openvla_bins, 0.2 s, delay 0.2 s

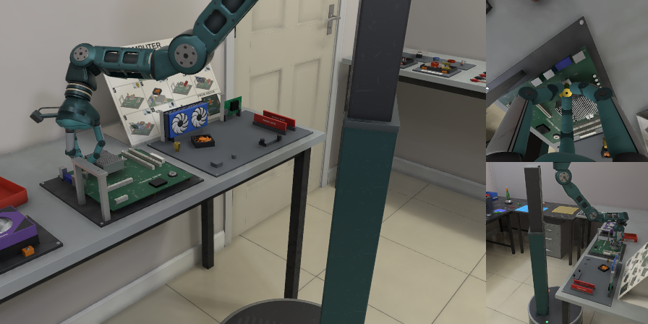R -397 -7 1184, -3 90 43, 23 -41 88, 12, tips 0 -14 152, 12 7 152, -13 7 152. Base. Camera 579, 2 -90 -43

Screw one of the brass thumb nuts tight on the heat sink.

128 129 129 129 129 127 0 128 128 128 128 128 128 128 128 128 128 128 128
